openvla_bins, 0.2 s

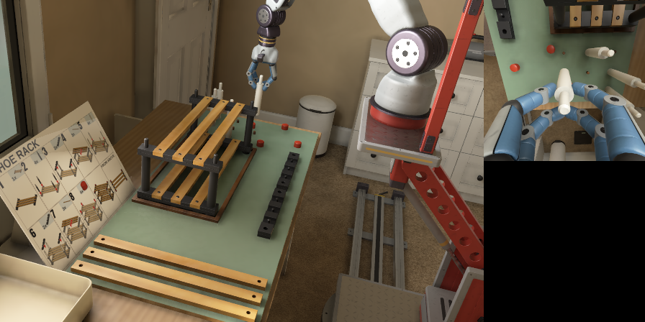R 70 -277 1821, -12 86 49, -96 -22 17, 18, tips 18 -17 146, 18 17 146, -18 5 142, -18 -5 142. Base. Camera 855, 11 -87 -49

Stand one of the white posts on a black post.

127 114 98 128 128 128 6 128 128 128 128 128 128 128 128 128 128 128 128 128 128 128
